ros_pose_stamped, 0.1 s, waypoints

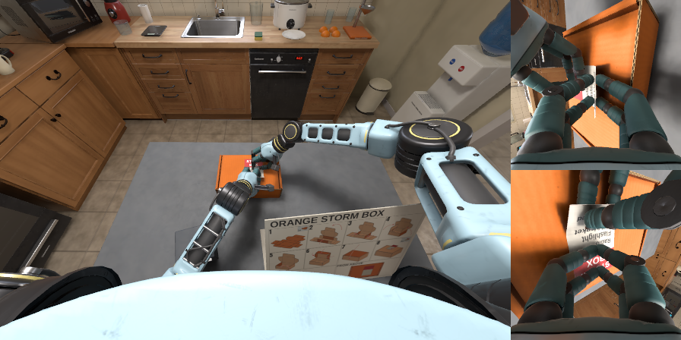R 515 -3 96, 0 59 -81, 0 81 59, 0, tips 19 -3 127, 19 6 131, -19 7 131, -19 -2 127. L 448 3 104, 69 -24 -69, -71 0 -71, 0, tips 18 6 131, 19 -10 131, -19 -10 131, -19 6 129. Base. Head 0 57. Camera 122 -1 665, 54 0 -84, 0 -100 0
right_pose: {position: {x: 0.5150, y: -0.0025, z: 0.0955}, orientation: {x: 0.002, y: -0.951, z: -0.309, w: 0.000}}
right_gripper: {position: 0.0000}
right_thumb: {thumb_x: 0.0188, thumb_y: -0.0031, thumb_z: 0.1275}
right_index: {index_x: 0.0186, index_y: 0.0061, index_z: 0.1309}
right_middle: {middle_x: -0.0186, middle_y: 0.0072, middle_z: 0.1311}
right_ring: {ring_x: -0.0186, ring_y: -0.0016, ring_z: 0.1272}
left_pose: {position: {x: 0.4476, y: 0.0032, z: 0.1043}, orientation: {x: -0.616, y: 0.681, z: -0.347, w: 0.190}}
left_gripper: {position: 0.0000}
left_thumb: {thumb_x: 0.0184, thumb_y: 0.0058, thumb_z: 0.1306}
left_index: {index_x: 0.0186, index_y: -0.0103, index_z: 0.1309}
left_middle: {middle_x: -0.0186, middle_y: -0.0097, middle_z: 0.1307}
left_ring: {ring_x: -0.0186, ring_y: 0.0058, ring_z: 0.1289}
base: {forward: 0.0000, left: 0.0000, turn_left: 0.000}
head: {pan: -0.001, tilt: 1.000}

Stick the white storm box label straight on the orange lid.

right_pose: {position: {x: 0.5144, y: -0.0016, z: 0.0939}, orientation: {x: 0.002, y: -0.952, z: -0.306, w: 0.001}}
right_gripper: {position: 0.0006}
right_thumb: {thumb_x: 0.0187, thumb_y: 0.0108, thumb_z: 0.1194}
right_index: {index_x: 0.0186, index_y: -0.0235, index_z: 0.1104}
right_middle: {middle_x: -0.0186, middle_y: -0.0237, middle_z: 0.1102}
right_ring: {ring_x: -0.0186, ring_y: 0.0210, ring_z: 0.1123}
left_pose: {position: {x: 0.4480, y: 0.0034, z: 0.1045}, orientation: {x: -0.616, y: 0.681, z: -0.347, w: 0.190}}
left_gripper: {position: 0.0331}
left_thumb: {thumb_x: 0.0184, thumb_y: 0.0282, thumb_z: 0.1302}
left_index: {index_x: 0.0186, index_y: -0.0231, index_z: 0.1310}
left_middle: {middle_x: -0.0186, middle_y: -0.0224, middle_z: 0.1307}
left_ring: {ring_x: -0.0186, ring_y: 0.0284, ring_z: 0.1299}
base: {forward: 0.0009, left: 0.0001, turn_left: 0.000}
head: {pan: -0.007, tilt: 0.995}
